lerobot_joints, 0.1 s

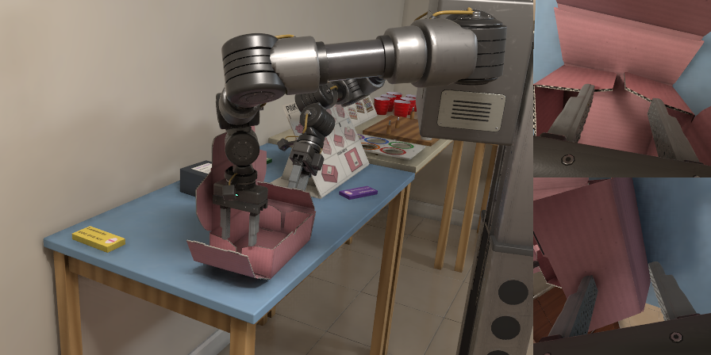R joints 49 37 -76 118 -52 -28 -21, 405 -63 103, 14 59 -80, -18 -78 -60, 54. L joints 85 24 -117 98 -63 -8 58, 485 195 83, -1 1 -100, 97 -26 -1, 56. Torso joints 839. Base. Camera 203 1336 629, 18 -93 -33, -98 -21 5
{"right_j1.pos": 48.8, "right_j2.pos": 36.7, "right_j3.pos": -76.3, "right_j4.pos": 117.8, "right_j5.pos": -51.8, "right_j6.pos": -27.8, "right_j7.pos": -20.9, "right_grip.pos": 49, "left_j1.pos": 85.0, "left_j2.pos": 23.9, "left_j3.pos": -116.7, "left_j4.pos": 97.8, "left_j5.pos": -62.5, "left_j6.pos": -7.8, "left_j7.pos": 58.3, "left_grip.pos": 51, "t1.pos": 839.2, "forward.pos": 0.0, "left.pos": 0.0, "turn_left.pos": 0.0}

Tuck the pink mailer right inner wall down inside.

{"right_j1.pos": 49.6, "right_j2.pos": 31.7, "right_j3.pos": -77.9, "right_j4.pos": 114.8, "right_j5.pos": -53.6, "right_j6.pos": -31.9, "right_j7.pos": -19.9, "right_grip.pos": 51, "left_j1.pos": 84.3, "left_j2.pos": 23.6, "left_j3.pos": -117.0, "left_j4.pos": 96.5, "left_j5.pos": -62.0, "left_j6.pos": -7.4, "left_j7.pos": 57.2, "left_grip.pos": 51, "t1.pos": 838.7, "forward.pos": -0.2, "left.pos": 0.0, "turn_left.pos": 0.0}
